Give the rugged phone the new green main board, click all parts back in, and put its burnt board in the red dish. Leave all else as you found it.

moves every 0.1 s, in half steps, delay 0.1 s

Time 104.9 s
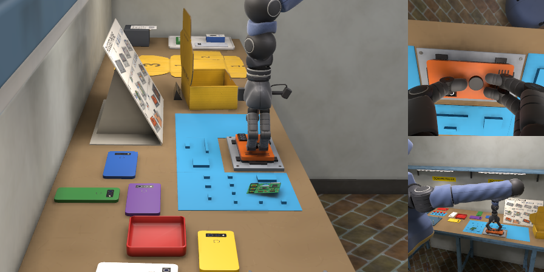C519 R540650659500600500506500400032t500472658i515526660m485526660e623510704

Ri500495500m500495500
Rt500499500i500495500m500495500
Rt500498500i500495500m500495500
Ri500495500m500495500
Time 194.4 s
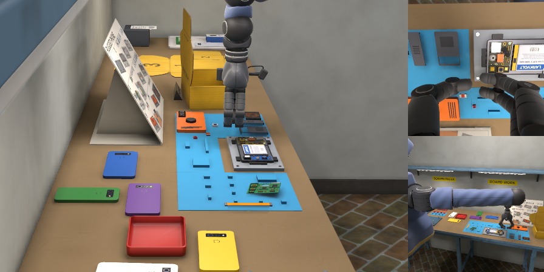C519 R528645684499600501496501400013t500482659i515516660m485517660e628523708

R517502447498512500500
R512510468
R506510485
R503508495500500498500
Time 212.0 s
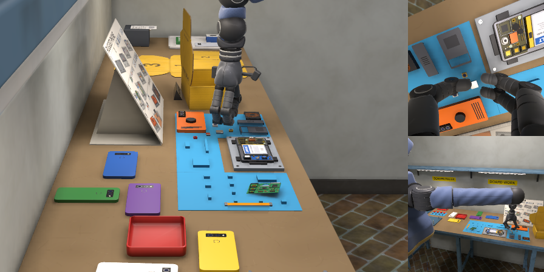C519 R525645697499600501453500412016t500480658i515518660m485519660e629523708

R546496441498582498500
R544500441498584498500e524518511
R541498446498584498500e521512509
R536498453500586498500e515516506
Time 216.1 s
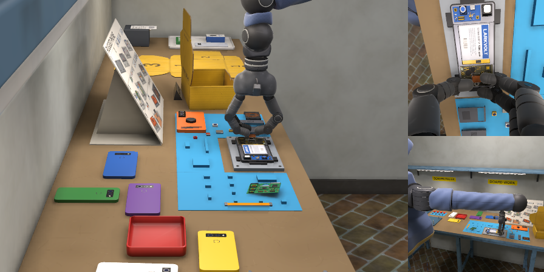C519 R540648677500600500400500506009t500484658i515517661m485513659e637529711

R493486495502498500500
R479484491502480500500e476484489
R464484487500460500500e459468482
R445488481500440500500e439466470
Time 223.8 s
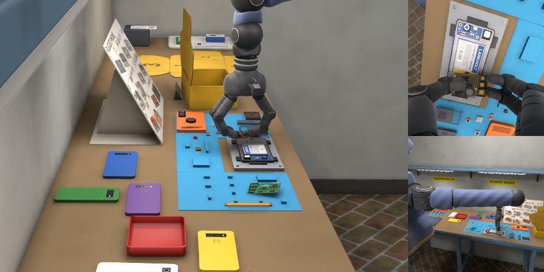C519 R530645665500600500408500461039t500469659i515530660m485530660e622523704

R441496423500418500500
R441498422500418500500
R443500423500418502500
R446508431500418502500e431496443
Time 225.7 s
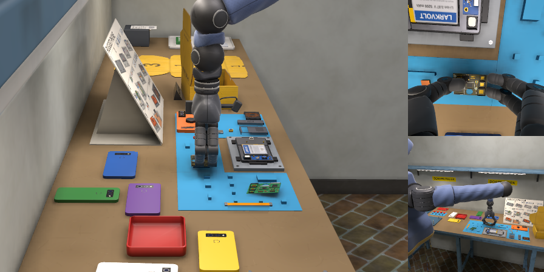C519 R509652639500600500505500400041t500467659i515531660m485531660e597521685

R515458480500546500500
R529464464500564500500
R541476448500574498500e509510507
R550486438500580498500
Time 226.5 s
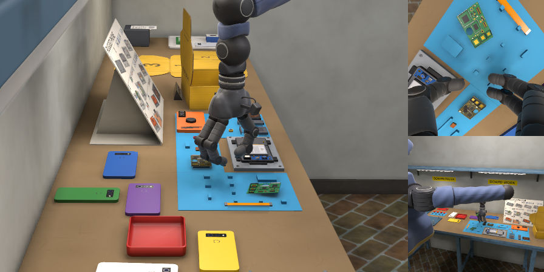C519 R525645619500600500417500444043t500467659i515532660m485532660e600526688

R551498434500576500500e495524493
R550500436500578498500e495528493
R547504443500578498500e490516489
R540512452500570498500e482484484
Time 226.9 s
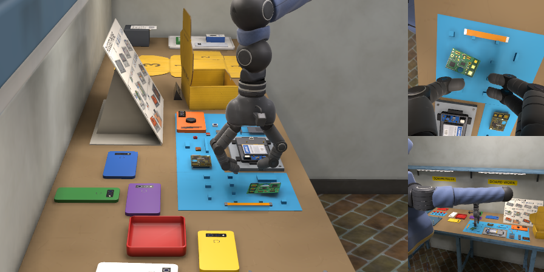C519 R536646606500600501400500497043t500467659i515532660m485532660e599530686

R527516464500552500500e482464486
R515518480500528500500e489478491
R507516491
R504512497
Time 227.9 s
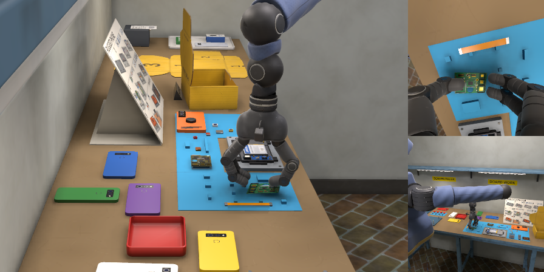C519 R539651601500600500402500521043t500467659i515532660m485532660e595526683

R502502498
R501506496500502500500
R501508496
R500504498
R502504500
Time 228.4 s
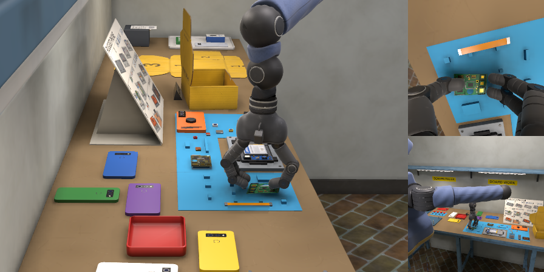C519 R539653601500600500402500522043t500467659i515532660m485532660e595527683

R502502498
R502502498
hold
R502500498
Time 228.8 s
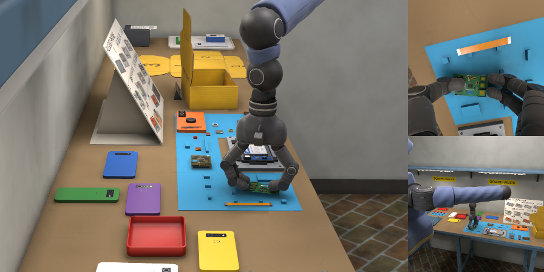C519 R539654601500600500402500522043t500467659i515532660m485532660e595528683

R502500498
hold
hold
Rt500499501
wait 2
R502496498
R502494498t500499501
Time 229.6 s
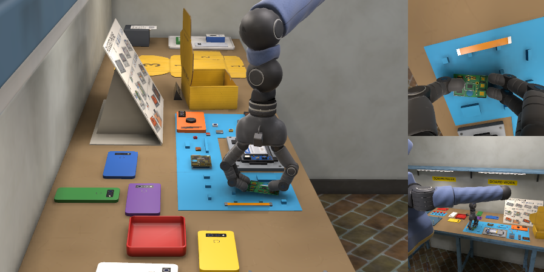C519 R539654601500600500402500522043t500467659i515532660m485532660e595528683

R504494497
hold
R504498497
hold
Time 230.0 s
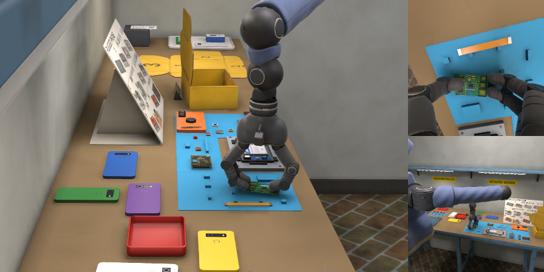C519 R539653601500600500402500522044t500466659i515532660m485532660e595528683

R502500500
Rt500500499
R502500498
R502500498
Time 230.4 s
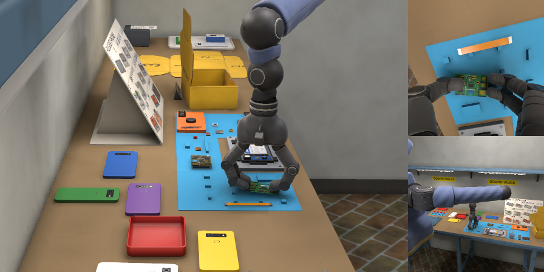C519 R540653601500600500402500522043t500466658i515532660m485532660e595528683

hold
Rt500500501
hold
hold
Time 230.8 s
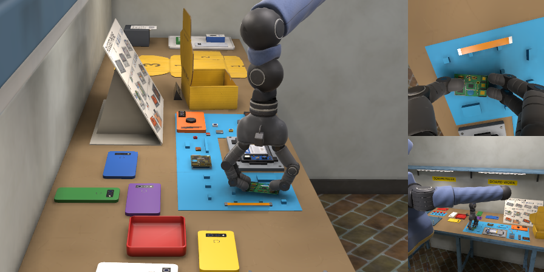C519 R540653601500600500402500522043t500467658i515532660m485532660e595528683

R502500498
hold
R502502498
Rt500500501
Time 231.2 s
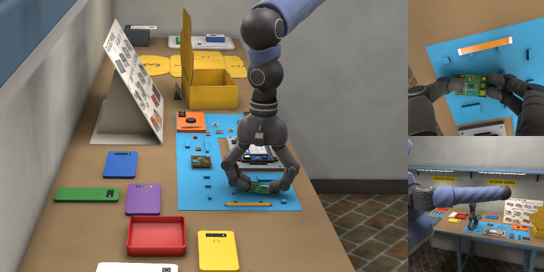C519 R540653601500600500402500522043t500467658i515532660m485532660e595528683

hold
Rm500500501
hold
hold
R502500498t500505501i500495500m500495500
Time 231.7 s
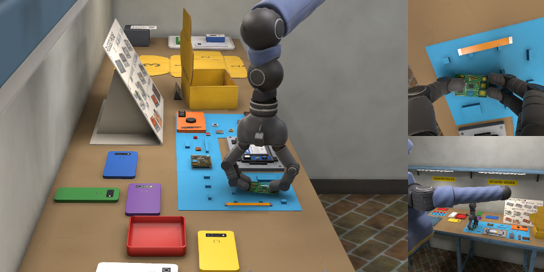C519 R540653601500600500402500522042t500467658i515532660m485532660e595528683

R502498498
Rt500500501i500499500m500499500
Rt500501499i500499499m500498499
Rt500503498i500497498m500496498
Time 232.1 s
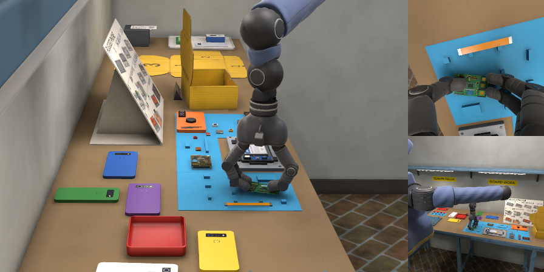C519 R540653601500600500402500522037t500470659i515529660m485530660e595528683

Rt500505498i500496498m500495498
hold
Rt500505498
Ri500496499
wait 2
R502494498
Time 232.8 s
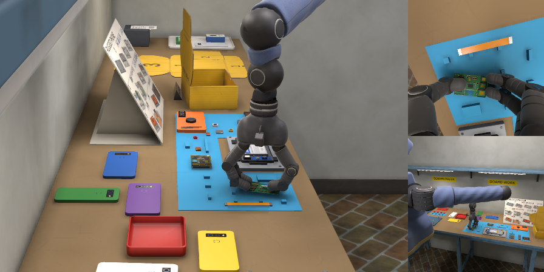C519 R540653601500600500402500522036t500470658i515528660m485529660e595528683

R500492498
R500488498
R502486498
R502484498
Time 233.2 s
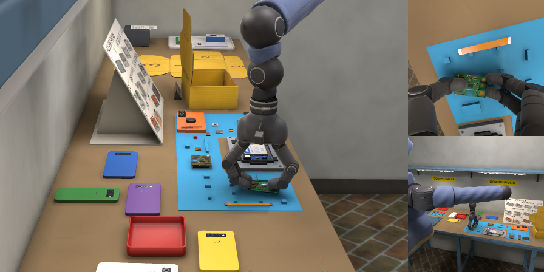C519 R540652601500600500402500522036t500470658i515528660m485529660e596527683

R502484498
hold
hold
hold
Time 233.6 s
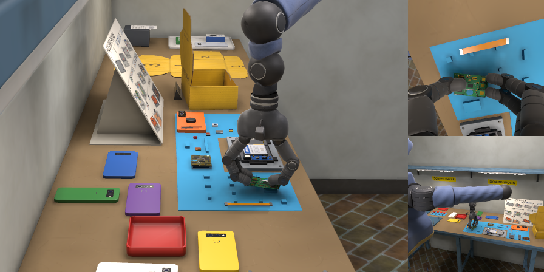C519 R540650601500600500402500522036t500470658i515528660m485529660e596526684

R500490500
R501482504e505488505
R501476518500496500500e512482512
R501474534500494500500e523484523
R500480559500490500500e537486535
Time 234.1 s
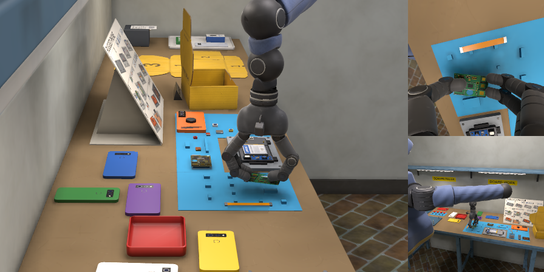C519 R539647604500600500402500520036t500470658i515528660m485529660e598523686

R499486577500488500500e544488540
R498494589500488500500e551492543
R498494597500488500500e555494545
R496494600500488500500e552492541
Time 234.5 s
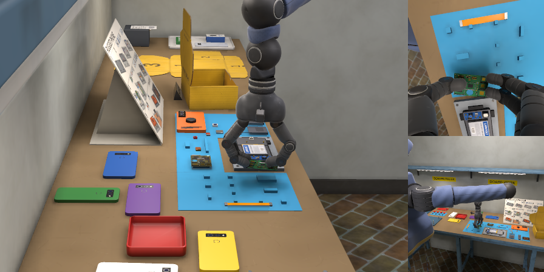C519 R539645621500600500401500512036t500470658i515528660m485529660e609520695

R496498600500488500500e550496537
R496496600502488502500e547494536
R498498597502488502500e545496532
R498496597502488500500e543496530
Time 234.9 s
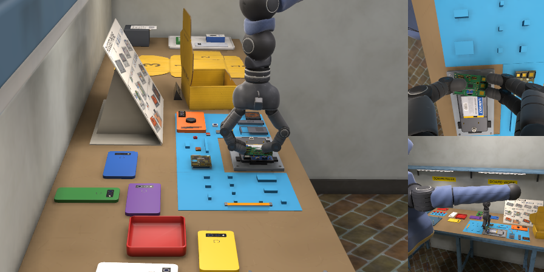C519 R538645642500600500400500503036t500470658i515528660m485529660e620518703

R498496597500488500500e540494525
R499498593500490500500
R498498585502490502500
R500504569502490502500
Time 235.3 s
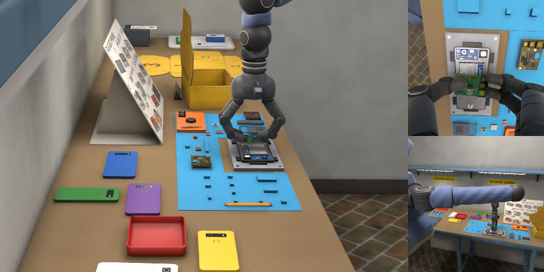C519 R537645663500600499400500495036t500470658i515528660m485529660e628517707

R497506553502492502500
R500512528
R501514510
R502510500500500500500
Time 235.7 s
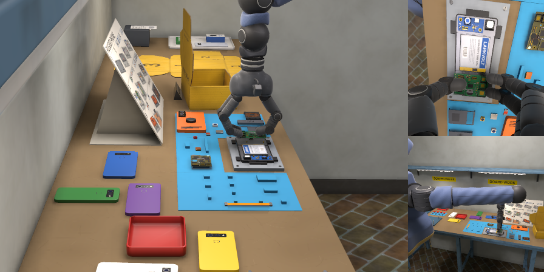C519 R537648673500600500401500490036t500470658i515528660m485529660e630519709

R501504496
R501500496
hold
hold
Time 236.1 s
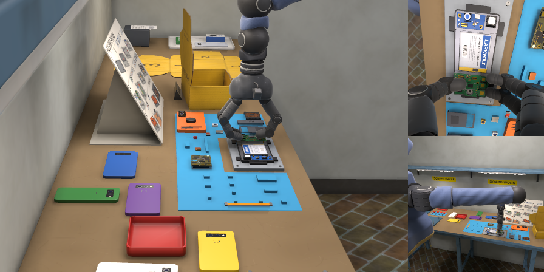C519 R537649673500600500401500490036t500470658i515528660m485529660e630519708

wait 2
R500500498
R500504498
R500506498
R502504498
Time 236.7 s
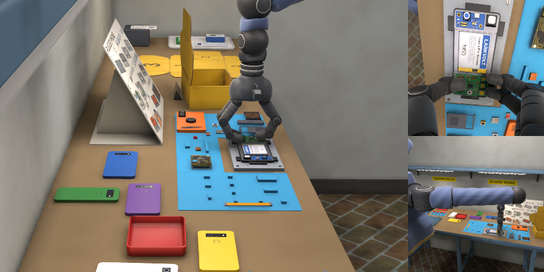C519 R537651673500600500401500490036t500470658i515528660m485529660e629520708

R502500498
R502500498e492498497
R502500498
R502500498
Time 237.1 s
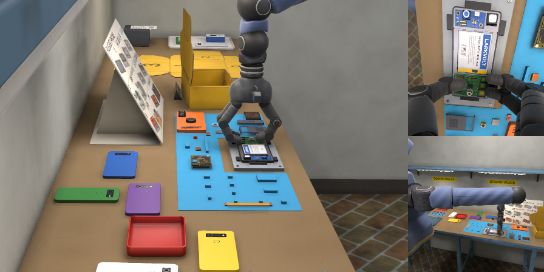C519 R537651673500600500401500490036t500470658i515528660m485529660e629519708

hold
hold
Rt500503499i500498499m500497499
Rt500499500i500499500m500499500
R502498498t500498500i500502500m500502500
Rt500497500i500503500m500503500
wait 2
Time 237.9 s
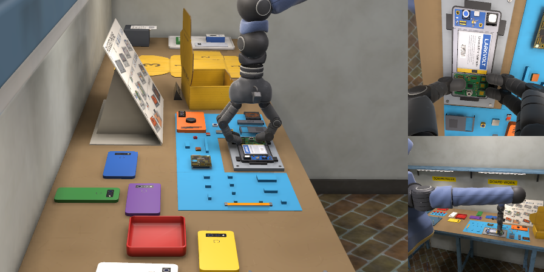C519 R537651673500600500401500490039t500469658i515530660m485531660e629519708

Rt500498500i500502500m500502500
hold
R502496498m500500501
Rt500498501m500499500
R502492498
R502486498t500498501
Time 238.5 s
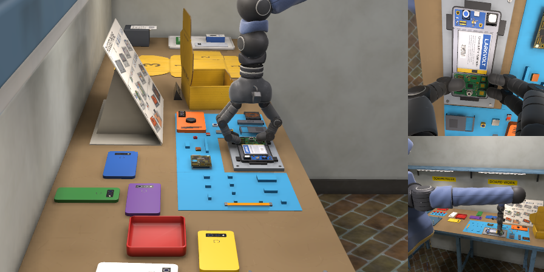C519 R537651673500600500401500490043t500467658i515532660m485532660e629519708

R502484498
R502484498500498500500t500501500
Rt500501500
R502494498
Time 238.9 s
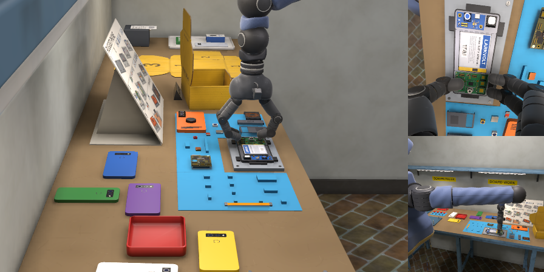C519 R537649673500600500401500489043t500466659i515532660m485532660e630518708

R502496498
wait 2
R500490498t500509500i500492500m500492500
R497484496500498500500t500513500i500489500m500488500
R483480494500478500500i500488500m500488500
R466480491500454500500t500498499i500501500m500501500
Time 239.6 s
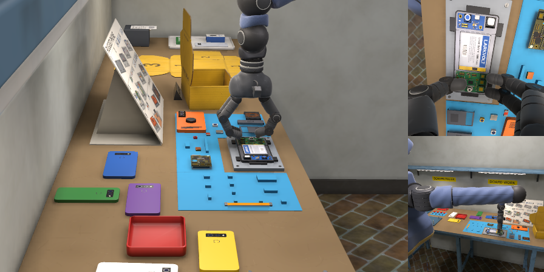C519 R536647673500600500401500487026t500476659i515524660m485524660e628517708

R443484486500432500500t500499498i500500499m500500499e445486469
R427492484502418502500t500499500i500497500m500497500e429480457
R415496482502412502500t500503500i500496500m500495500e420484449
R413496482500410500500t500504501i500496501e415488439
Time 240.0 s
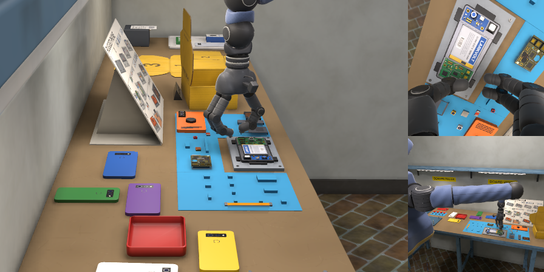C519 R523645671500600500420500439023t500476658i515521660m485521660e615513700

R415500482500408500500t500502500i500500501m500500499e419492439
R421504483500410502500t500503499i500498499m500499499e425492438
R443516486500424502500t500499500i500499500m500500501
R466524491500442502500t500501499i500498499m500498500
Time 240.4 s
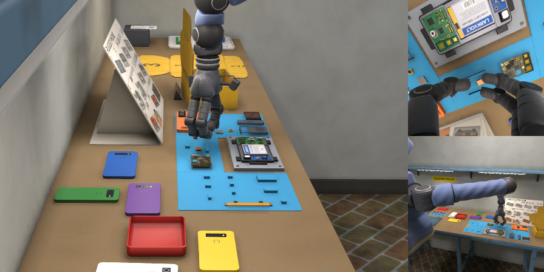C519 R505647667501600499474500403017t500479658i515519660m485519659e600511687

R485522496501468504500t500501501i500499501m500499501
R495518497t500502500i500499500m500499500
R502510498t500501501
R502504498502500500500
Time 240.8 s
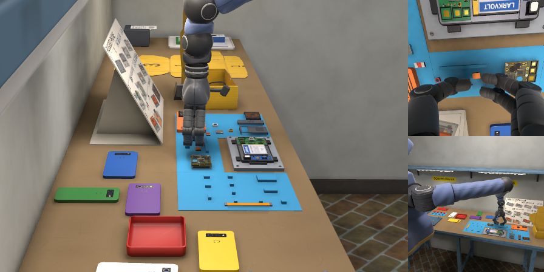C519 R502652667500600500494500400015t500480658i515518660m485518660e597513685

R502500498
hold
hold
hold
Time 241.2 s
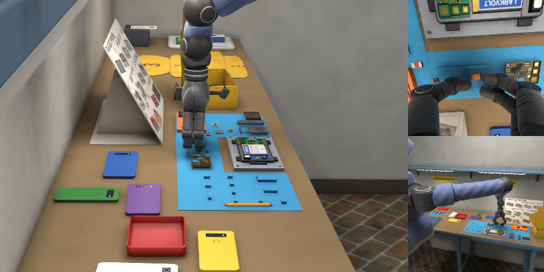C519 R502652667500600500494500400015t500480659i515518660m485518660e597513685

hold
R504504497500496500500
R506512499500492500500
R504512499
R502506500
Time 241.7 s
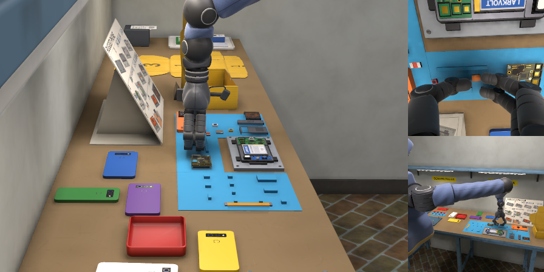C519 R502654667500600500498500400015t500480659i515518660m485518660e596514685

R502500498
hold
hold
Rt500505500i500495500m500495500
hold
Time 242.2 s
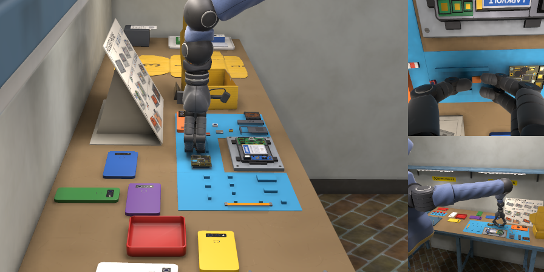C519 R502655667500600500498500400015t500480659i515518660m485518660e596515685

Rt500500499i500500501m500499500
Rt500501498i500498498m500500499
Rt500502498m500500499
Rt500503499i500497499
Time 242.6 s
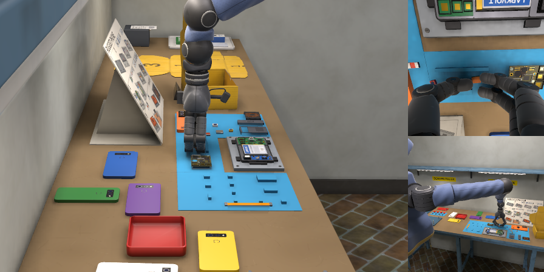C519 R502655667500600500498500400010t500483658i515516660m485515659e596515685

Rm500499500
R502492498i500497499
R502488498m500499500
R502486498t500503499
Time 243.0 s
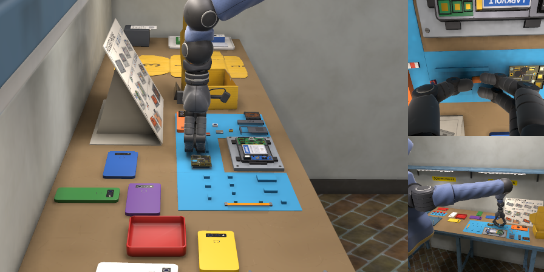C519 R502655667500600500498500400009t500483658i515516661m485514659e597514685

R502486498i500496498m500499500
R502484498
R502486498
hold
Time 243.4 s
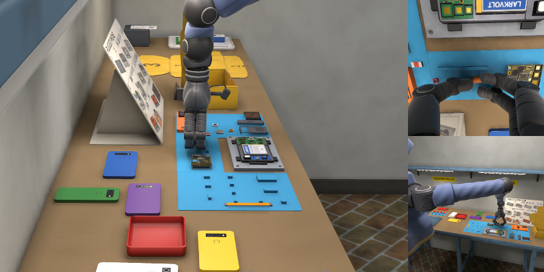C519 R502652667500600500498500400009t500483659i515516661m485513659e597513685

hold
hold
R502490498
R506480499500504500500
R516470502500526500500e512494510
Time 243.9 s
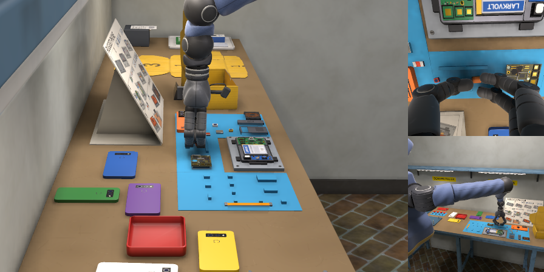C519 R502651667500600500498500400009t500483659i515516661m485513659e598512686

R529464506500552500500e528496526
R550470513500576500500e549506544
R572480520500592500500e564516554
R586490524500598498500e575522560
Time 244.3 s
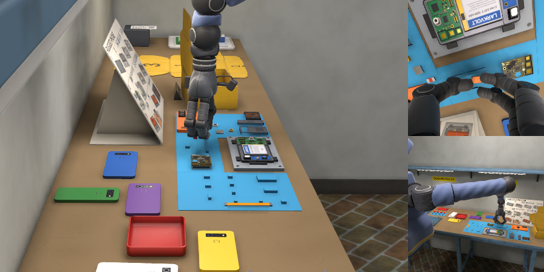C519 R510646669500600500456500410009t500483659i515516661m485513659e609512695

R588492524500600498500e577522558
R588496524500600498500e576524552
R584500523500600498500e573526546
R572502520500588498500e562526538
